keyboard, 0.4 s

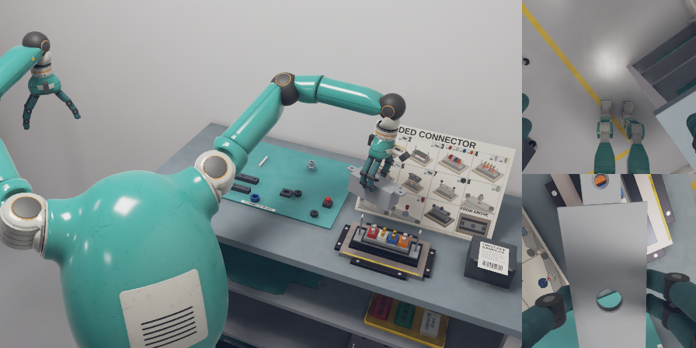R 359 826 1244, -2 100 0, -71 -2 -71, 51, tips 0 -34 145, 12 34 147, -12 34 147. L -613 758 1429, 0 100 0, 89 0 46, 126, tips 0 75 145, 12 -74 147, -12 -74 147. Base. Camera 1031, 2 55 84, 100 -4 0

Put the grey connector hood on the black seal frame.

R> d36 f7 s52 q15 x15
